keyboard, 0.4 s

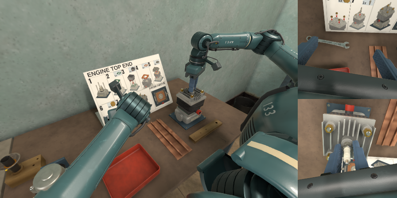R 198 338 555, 0 100 0, -61 0 -79, 22. L -94 342 371, -27 71 65, 92 -1 39, 110. Base. Camera 525, -1 58 81, 100 2 0

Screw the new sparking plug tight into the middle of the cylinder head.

R> e21 x12
